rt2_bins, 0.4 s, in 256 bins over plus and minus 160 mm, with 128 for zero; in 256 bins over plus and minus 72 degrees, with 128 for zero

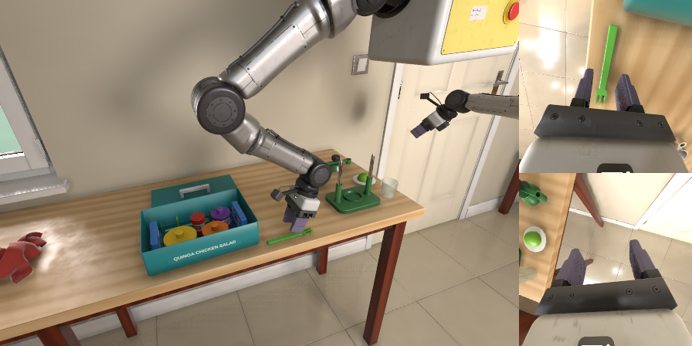R 237 -342 161, 61 21 -77, 32 -95 0, 70. L 88 356 53, 3 36 -93, 100 -10 0, 38. Base. Camera -473 706 568, 81 -36 -46, -43 -90 -5

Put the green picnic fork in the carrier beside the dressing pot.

0 128 128 128 128 128 128 65 129 132 113 128 128 128 153 128 128 128
